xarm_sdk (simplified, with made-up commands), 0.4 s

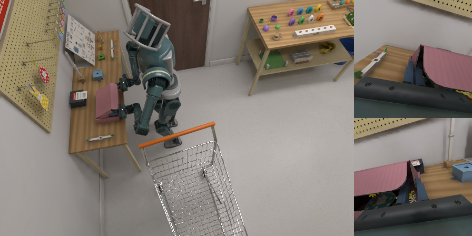R 418 -74 899, 99 5 -10, 5 -100 2, 18. L 442 174 896, 99 -1 -11, -1 -100 0, 2. Base. Camera 39 1155 2412, -5 -49 -87, -98 18 -4
right.set_servo_cartesian([417.9, -73.6, 899.0, 170.2, -84.4, 12.6])
right.set_gripper_position(143)
left.set_servo_cartesian([442.4, 174.4, 896.0, -177.7, -83.7, -2.6])
left.set_gripper_position(17)
base.move(0.0, 0.0, 0.0)

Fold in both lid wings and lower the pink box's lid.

right.set_servo_cartesian([399.9, -133.9, 918.3, 176.2, -70.4, 13.2])
right.set_gripper_position(141)
left.set_servo_cartesian([443.6, 175.3, 895.3, -172.6, -83.8, -6.9])
left.set_gripper_position(0)
base.move(0.1, 0.0, 0.0)
